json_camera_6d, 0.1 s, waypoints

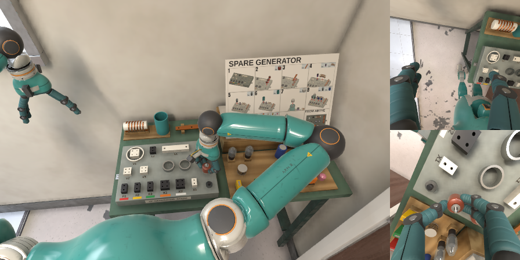R 42 133 850, -1 65 76, -67 -56 48, 22, tips 0 -20 145, 12 18 146, -12 20 146. L -447 -51 730, 1 66 75, 98 -14 11, 126, tips 0 75 145, 12 -74 147, -12 -74 147. Base. Camera 1621, -1 -66 -75
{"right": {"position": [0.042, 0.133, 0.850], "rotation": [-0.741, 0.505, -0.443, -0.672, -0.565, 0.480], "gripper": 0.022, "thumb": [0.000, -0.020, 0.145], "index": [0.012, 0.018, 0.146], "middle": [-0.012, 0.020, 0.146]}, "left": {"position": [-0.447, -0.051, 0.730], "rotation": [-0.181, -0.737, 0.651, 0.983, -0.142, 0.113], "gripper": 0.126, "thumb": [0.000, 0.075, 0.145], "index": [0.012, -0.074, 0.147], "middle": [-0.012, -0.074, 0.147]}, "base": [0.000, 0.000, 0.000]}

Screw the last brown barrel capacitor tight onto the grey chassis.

{"right": {"position": [0.042, 0.134, 0.852], "rotation": [-1.000, 0.009, -0.013, -0.015, -0.767, 0.641], "gripper": 0.008, "thumb": [0.000, -0.003, 0.137], "index": [0.012, 0.007, 0.142], "middle": [-0.012, 0.003, 0.140]}, "left": {"position": [-0.447, -0.052, 0.731], "rotation": [-0.181, -0.737, 0.651, 0.983, -0.142, 0.113], "gripper": 0.126, "thumb": [0.000, 0.075, 0.145], "index": [0.012, -0.074, 0.147], "middle": [-0.012, -0.074, 0.147]}, "base": [0.000, 0.000, 0.000]}
